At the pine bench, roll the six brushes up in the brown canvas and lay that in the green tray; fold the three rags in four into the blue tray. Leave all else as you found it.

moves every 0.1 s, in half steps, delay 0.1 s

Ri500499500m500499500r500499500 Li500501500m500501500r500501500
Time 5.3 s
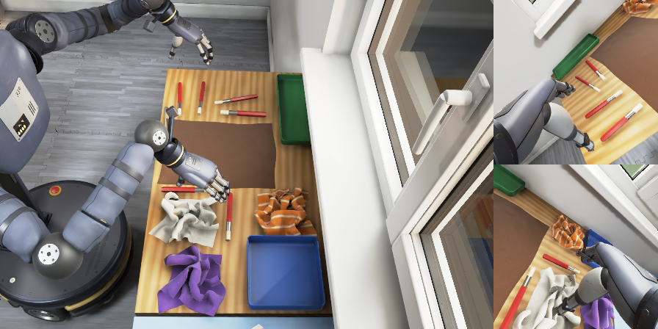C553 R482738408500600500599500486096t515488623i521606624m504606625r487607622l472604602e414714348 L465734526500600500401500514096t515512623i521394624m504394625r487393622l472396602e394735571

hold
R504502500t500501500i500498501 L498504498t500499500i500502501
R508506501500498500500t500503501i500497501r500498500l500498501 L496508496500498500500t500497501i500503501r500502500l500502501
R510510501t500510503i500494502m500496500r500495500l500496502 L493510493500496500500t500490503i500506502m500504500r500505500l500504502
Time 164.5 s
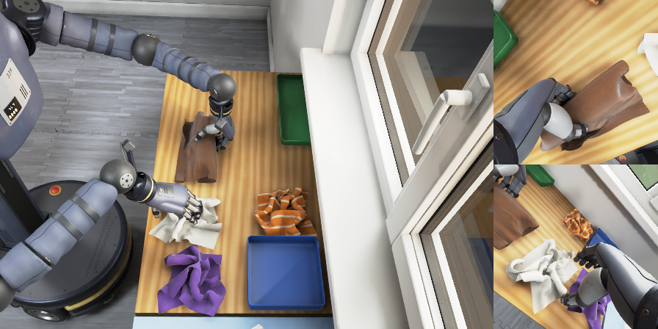C553 R466742392500600500598500519070t515504625i521589626m504589625r488590621l472591608e391701325 L482760462434575499425434499040t516485625i521430626m504431625r487434622l472435609e436719515

L504502502500500522500
L504504500500500522500t499488499e514472462
L504502500500500520500m500503500
L506502501500500518500
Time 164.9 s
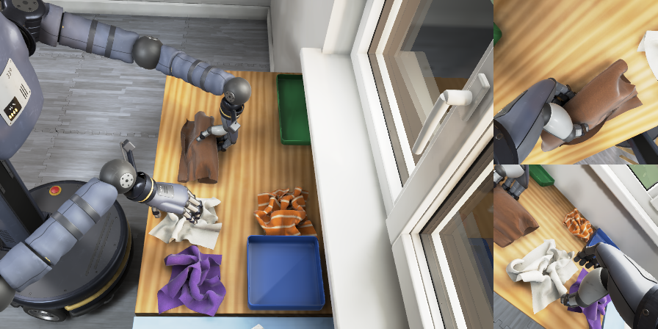C553 R466742392500600500598500519070t515504625i521589626m504589625r488590621l472591608e391701325 L482760462422562499438422500039t516484624i521429626m504431625r487434622l472435609e438715507

L504502500500500514500
L502500500501500508500t499490499i500505499
Lt499491499m500502499
Lt499492499i500504499
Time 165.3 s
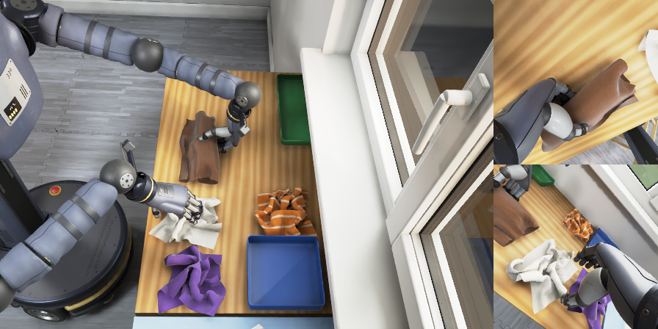C553 R466742392500600500598500519070t515504625i521589626m504589625r488590621l472591608e391701325 L483760462415553499447415499039t516484625i521429626m504431626r487434622l472435609e440710499

Lt499493499
Lt499494499
hold
hold
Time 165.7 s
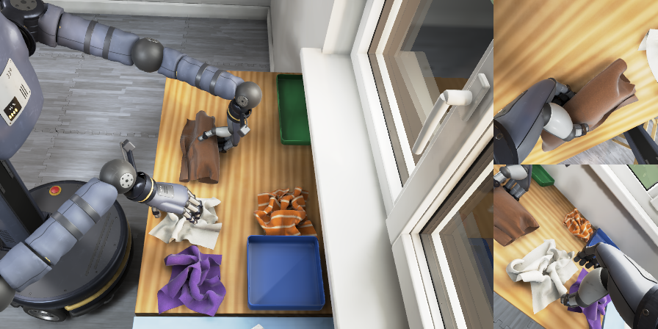C553 R466742392500600500598500519070t515504625i521589626m504589625r488590621l473591608e391701325 L483760462415553499447415499040t516485625i521429625m504431625r487434622l472435609e440710499

hold
L502500500i500503500m500501500r500502500l500499500
L504500500500500498500t499495500i500499500m500498500r500497500l500495500
L506498499499500494500t499497500i500496500m500494500r500492500l500489500
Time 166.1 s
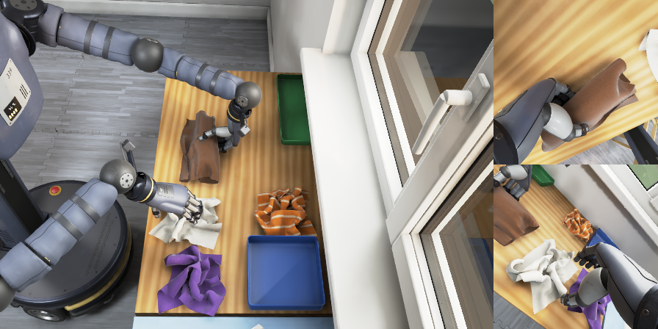C553 R466742392500600500598500519070t515504625i521589626m504589625r488590621l472591608e391701325 L483760462415553499447415499040t516485625i521429625m504431625r487434622l472435609e440710499

L508498501499500492500t499498500i500495500m500494500r500490499l500488500
L510496501499500492500i500496500m501495500r500492499
L510496501501500492500t500501500i500497500m501496500l501495500
L512498499501500490500r500498500
